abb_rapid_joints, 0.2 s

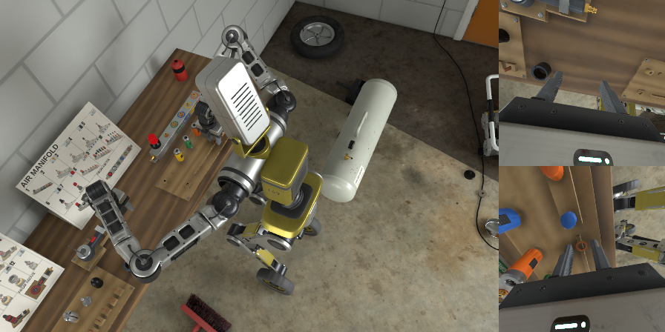R joints 122 27 -130 127 -79 56 -3, 322 -108 833, 0 0 -100, -100 2 0, 34. L joints 122 73 -110 104 102 -98 30, 399 375 957, 0 0 -100, 0 -100 0, 70. Torso joints 315. Base. Camera -395 591 2234, 32 -40 -86, -88 -46 -12
T_ROB_R: MoveAbsJ [121.8,27.3,-129.6,127.2,-79.0,55.8,-2.5], vmax, fine, tool0;
T_ROB_R: g_MoveTo 33.7;
T_ROB_L: MoveAbsJ [122.2,72.8,-109.9,103.8,101.5,-98.4,30.2], vmax, fine, tool0;
T_ROB_L: g_MoveTo 69.6;
Set_torso [315.1];
Set_base [0.0,0.0,0.0];

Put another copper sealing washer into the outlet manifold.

T_ROB_R: MoveAbsJ [120.1,27.7,-128.7,126.9,-80.5,56.6,-1.7], vmax, fine, tool0;
